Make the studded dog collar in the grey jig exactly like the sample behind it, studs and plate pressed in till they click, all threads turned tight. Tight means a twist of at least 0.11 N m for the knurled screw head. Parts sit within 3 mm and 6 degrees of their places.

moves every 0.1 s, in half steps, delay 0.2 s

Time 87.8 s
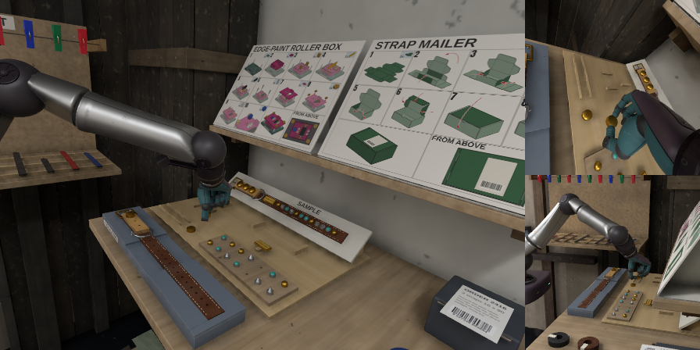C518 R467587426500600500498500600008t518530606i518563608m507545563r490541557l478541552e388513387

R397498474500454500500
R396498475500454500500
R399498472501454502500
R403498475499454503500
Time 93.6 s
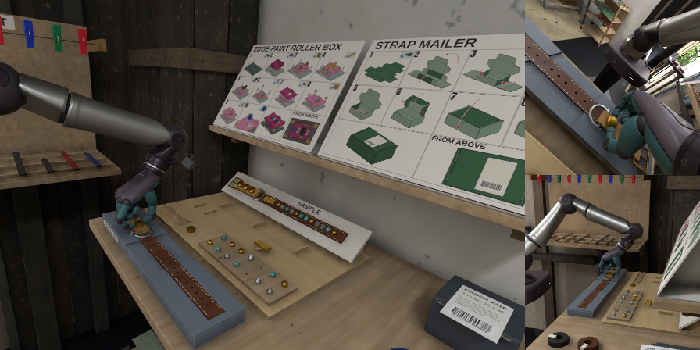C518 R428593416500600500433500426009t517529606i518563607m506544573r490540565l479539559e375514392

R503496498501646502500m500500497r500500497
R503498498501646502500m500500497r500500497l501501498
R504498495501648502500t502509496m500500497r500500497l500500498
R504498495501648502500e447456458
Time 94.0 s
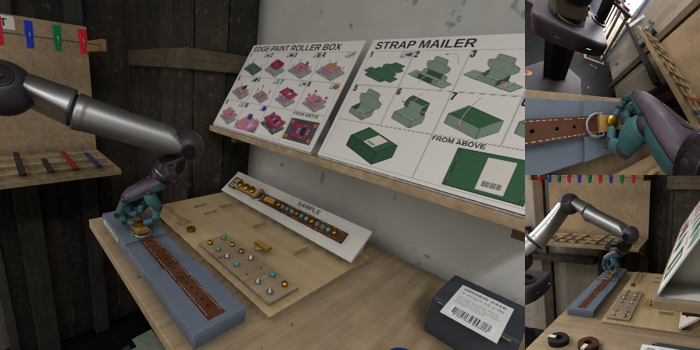C518 R428593417500600500400500497008t517530606i518562607m507544569r490540561l479539555e380513390

R501498494500648500500m500500497r500501497l500500498
R501498494500646500500
R501498494502636499500t501506497i501494497r500500499
R500498493502596499500t500502499i500498499m500500501r500499501l500500501
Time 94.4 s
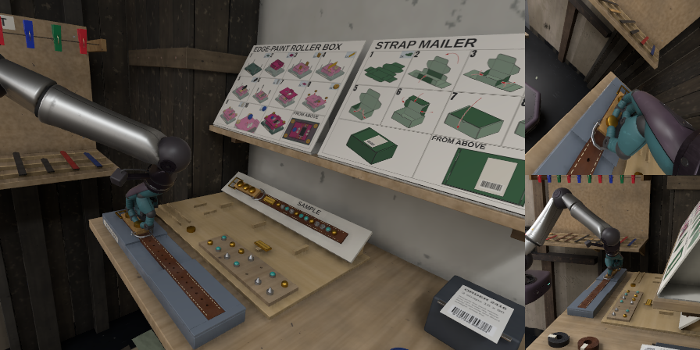C518 R429593417500600500431500572008t517530606i518562608m507544566r490540558l479539553e373506383

R500498496502542499500t500499500i500501500m500500502
R499500498500468500500t500496501i500503500r500500501
R498500501500410500500t500496500e562526541
R499500498500374500500
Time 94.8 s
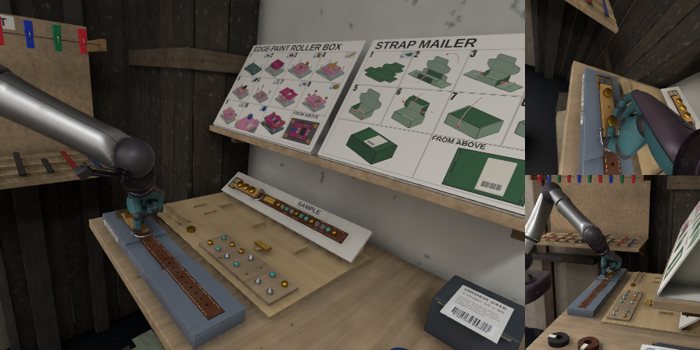C518 R429593416500600500483500599009t517530607i518564608m507544565r491540558l479540553e361501376

R499498498502360499500t500500499m500500502r500500502l500500502
R498498497501356502500m500500505r500500503l500500503
R495498496501354502500m500500505r500500504l500500503
R495500496501356502500m500500505r499501503l500500503
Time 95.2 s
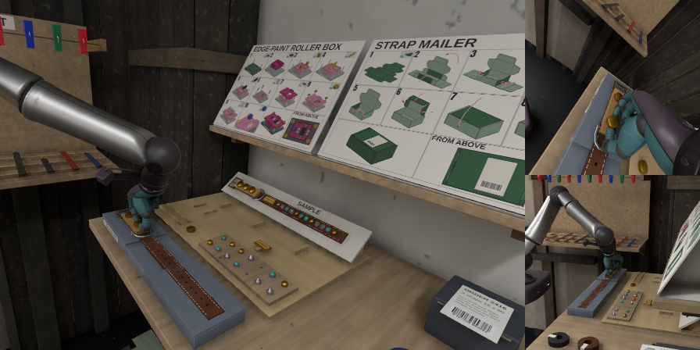C518 R429593417501600500431501573014t517526607i518566608m507544567r491540559l478540554e372505383

R496498498501356502500r499501503
R498498497500356500500r500500502l500500502
R498498497500356500500m500500501r500500502
R497498495500356500500l501500501
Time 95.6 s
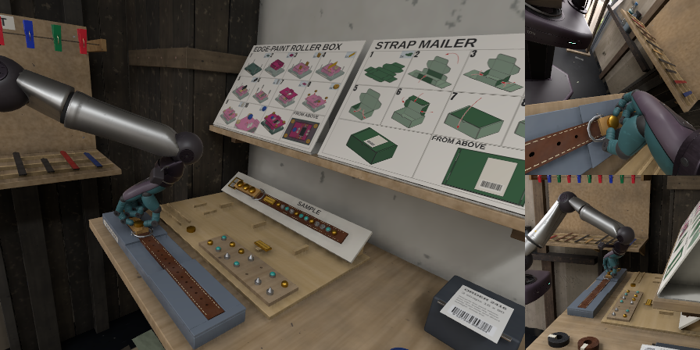C518 R428593417500600501400500497013t517527606i518566608m507543573r490540564l478540558e380512389

R497498495500366500500t501505500i501495500r500500501
R500498496499406498500
R501498497497460499500t500499500i500495500
R499500498499534498500t500501499i500498499
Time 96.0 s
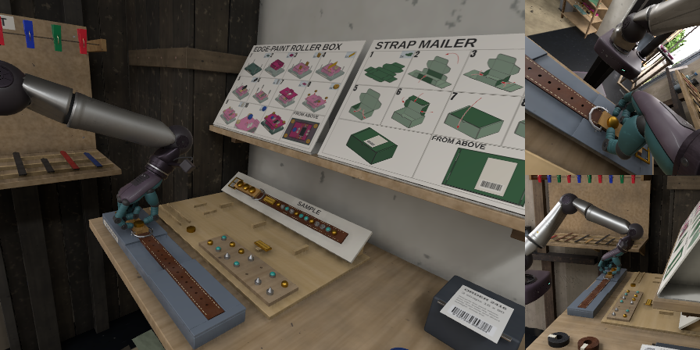C518 R428593416500600501434501425012t517528606i518565608m507543574r490540565l479540559e376513391

R500500500500590500500t500505498i501495497m500500498r500500498l500500498
R503500501500626500500t500510496i501492495m500500497r500500497
R503500501501640502500i501492496m500500497r500500497l501500497
R503498501501644502500t501510497i502490496m500500497r500500497e517492486
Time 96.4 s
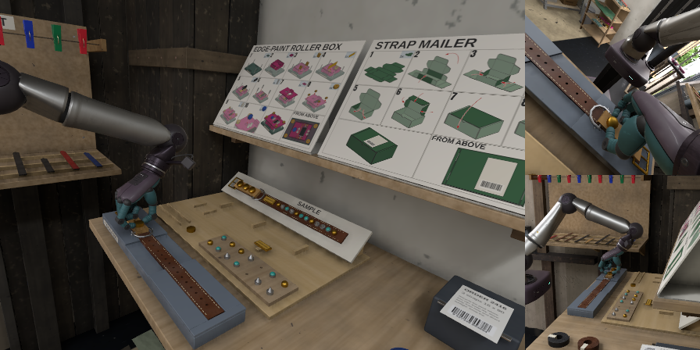C518 R428593416500600500433500426009t518528606i518562608m507543573r490540565l479540559e376513391

R504498500501646502500t501509497i502490496m500500497r500500497l501500498
R504498500501646502500m500500497r500500497l500500498
R506498498500646500500m500500497r500500497l500500498
R505498497500646500500
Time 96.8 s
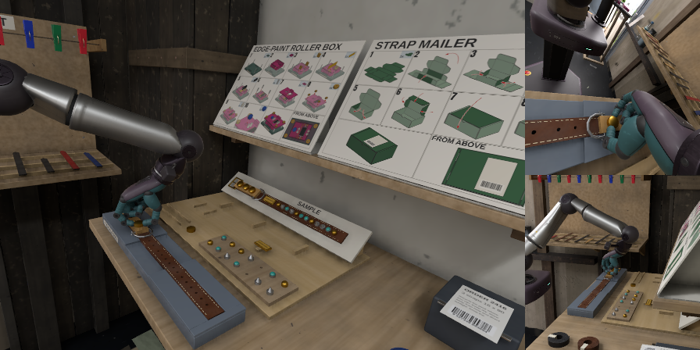C518 R428593417500600500400500497008t518530606i519562608m507544569r490540561l479540556e379513390

R504498495500646500500m500500497r500501498l500501498
R504500495500646500500e415456446
R503500493501634502500t500506498i501493497l500500499
R503500493501594502500t500502499i500498499m500500501r500499500l500499501
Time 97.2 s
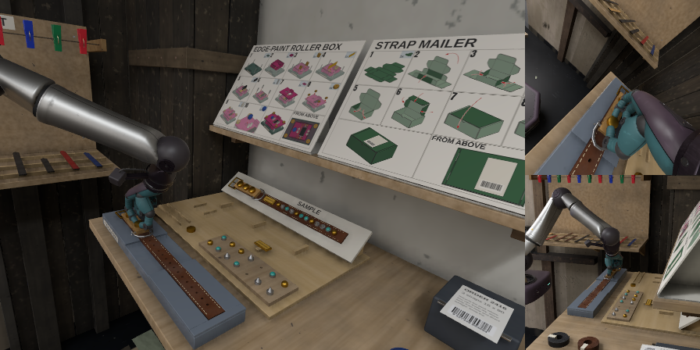C518 R429593417500600500431500573008t518530606i518563608m507544566r490540558l479540553e372506382

R501498494502538499500t500499500i500501500m500500502r500499501
R501500497501466497500t500496500i500503500
R500498500501408497500
R500500500500372500500
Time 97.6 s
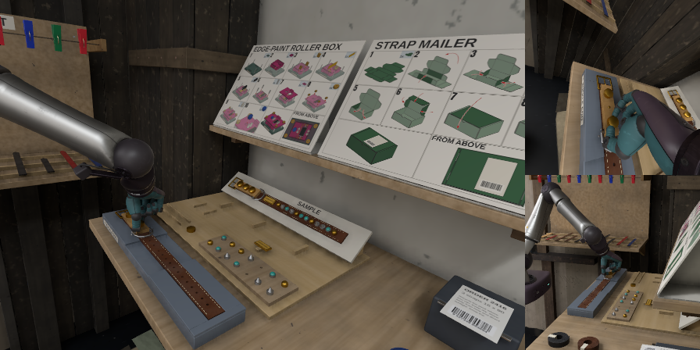C518 R429593416499600500484499599009t518530606i518564608m507544566r491540558l478540553e361501376

R497500499500360500500t500501500i500501500m500500501r500500501l500500501e582548561
R496500498499356503500i499501500m500500504r500500503l500500502
R495498496499354503500m500500505r500500503
R495498496499354503500t499500500r500500503l501500502
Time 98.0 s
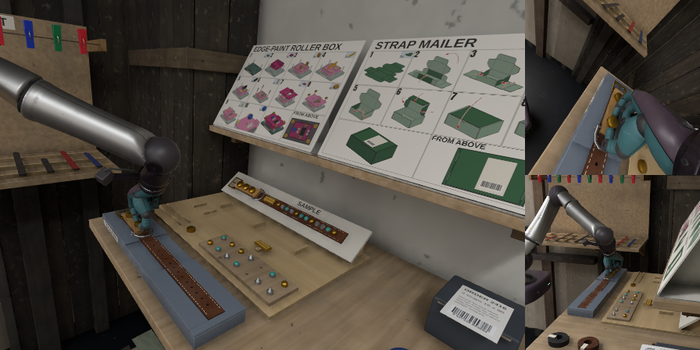C518 R429593417501600500431501573014t518526607i518566608m507544567r491540559l478540554e372505382

R498498497501356502500
R498498497500356500500l500500502
R498498497500356500500l500500501
R495500496500356500500
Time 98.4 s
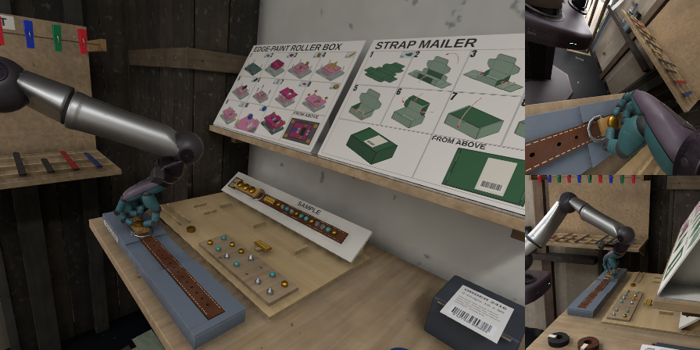C518 R428593417500600500400500497013t517527607i517567608m507543571r491540563l479539556e379512389

R497498495498366501500
R498498497498406501500
hold
R501500497500482500500t500501499
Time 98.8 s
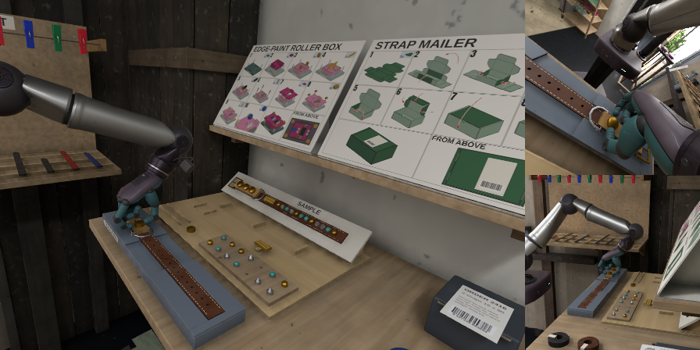C518 R428593416500600501434500425014t517527607i517567608m507544571r491540563l479539557e375514392

hold
hold
Ri500498500m500500503r500500503l500500502
Ri501494500
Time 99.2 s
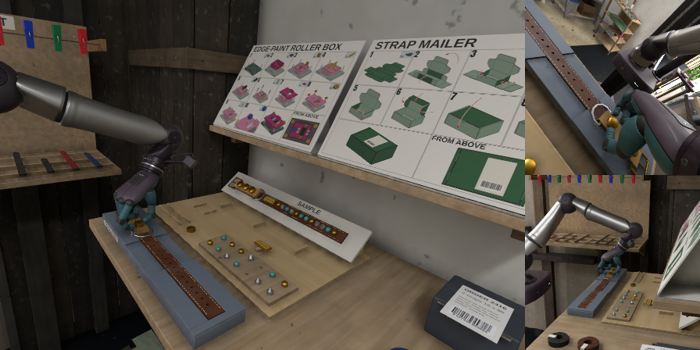C518 R428593416499600500452500412013t517527606i517567608m507544571r491540563l479539557e373513391

R499498498500508500500i500499499l500500502
R499498498500546500500t500503499i500497498m499500500
R502498499500592500500t500506498i501494496m500500497r499501498l500500498
R503498498500626500500t501509497i502492496r500500497l501500497
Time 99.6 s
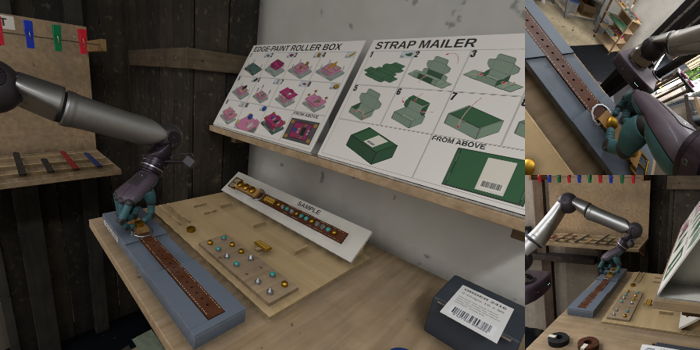C518 R428593416499600500451500413013t517527606i517566609m507543574r491540566l478539559e373513391

R504498500500640500500t501509497m500500497r500500497
R504498500500644500500t502509497i501493497m500500497r500500497l501501498
R503498498500646500500m500500497r500500497l500500498
R503498498501646502500m500500497r500500497l500500498
